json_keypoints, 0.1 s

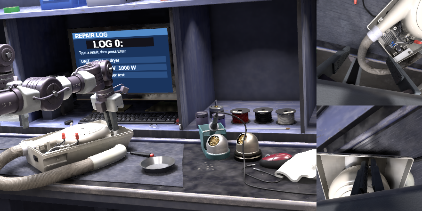R 755 -320 980, 15 -4 -99, -27 -96 0, 11. L 508 -80 1077, 0 0 -100, 0 -100 0, 104. Camera -829 -1184 1507, 89 38 -24, 37 -92 -10
{"right": {"points": [736.7, -315.7, 1098.5, 759.1, -305.5, 980.0, 750.8, -335.4, 980.0]}, "left": {"points": [508.2, -79.9, 1197.5, 507.9, -141.6, 1077.3, 507.9, -17.6, 1077.6]}}

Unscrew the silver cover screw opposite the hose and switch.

{"right": {"points": [735.5, -314.2, 1097.9, 760.3, -301.5, 979.5, 747.4, -339.5, 979.5]}, "left": {"points": [508.0, -79.3, 1197.6, 507.7, -141.2, 1077.5, 507.7, -17.2, 1077.6]}}
